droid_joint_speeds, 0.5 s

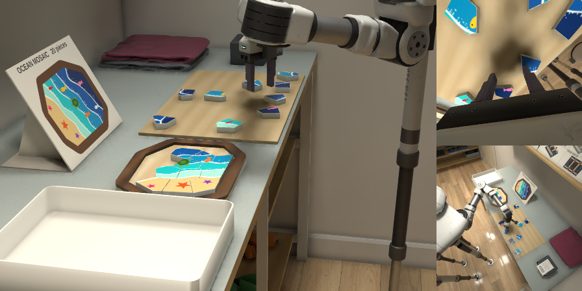R joints -22 103 85 130 77 86 -44, 503 -252 69, 0 1 -100, -90 -44 -1, 56. Torso joints 549. Base. Camera 939 1526 626, -16 -91 -37, -98 18 -2

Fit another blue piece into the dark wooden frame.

[0.75, -0.04, 0.08, -0.22, 0.07, 0.01, 0.62, 0.49, 0.000, 0.000, 0.000, 0.000]
